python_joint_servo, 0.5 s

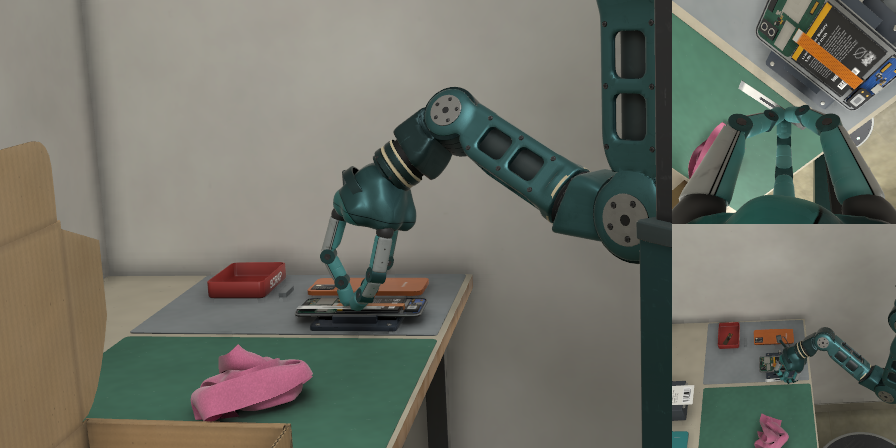R joints -19 -8 124 33 -70 144, 374 188 53, 15 23 -96, -52 -81 -27, 0, tips 0 -7 153, 7 4 152, -8 4 152. Torso joints 734. Base. Camera -823 703 395, 91 -38 -19, -39 -92 -6
arm.servo_j([-0.332, -0.144, 2.163, 0.580, -1.224, 2.505])
arm.gripper.move(0.000)
arm.move_thumb(0.000, -0.007, 0.153)
arm.move_index(0.007, 0.004, 0.152)
arm.move_middle(-0.008, 0.004, 0.152)
torso.move(0.734)
base.move(0.000, 0.000, 0.000)

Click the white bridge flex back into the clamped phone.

arm.servo_j([-0.016, -0.009, 1.999, 0.752, -1.355, 2.283])
arm.move_thumb(0.000, -0.004, 0.151)
arm.move_index(0.004, 0.001, 0.150)
arm.move_middle(-0.004, 0.002, 0.150)
